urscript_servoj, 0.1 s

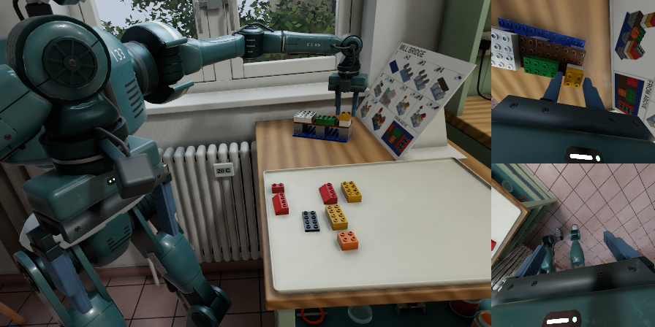R joints 78 44 -58 119 -86 115 -106, 377 -178 1076, 0 0 -100, 0 -100 0, 110. L joints 89 83 -96 57 -86 83 67, 363 688 948, 0 0 -100, 100 7 0, 39. Torso joints 417. Base. Camera 636 -314 1315, -50 73 -47, 84 53 -9
servoj([1.3655, 0.7709, -1.0060, 2.0827, -1.4930, 2.0083, -1.8544]) # right
rq_move(0) # right
servoj([1.5499, 1.4558, -1.6839, 0.9938, -1.5040, 1.4561, 1.1724]) # left
rq_move(164) # left
set_torso([0.417])
set_base([0.000, 0.000, 0.0000])

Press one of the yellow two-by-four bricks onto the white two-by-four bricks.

servoj([1.3645, 0.7713, -1.0064, 2.0827, -1.4939, 2.0078, -1.8550]) # right
servoj([1.5869, 1.4708, -1.6542, 1.0587, -1.5404, 1.5119, 1.2072]) # left
set_base([0.000, 0.000, 0.0001])
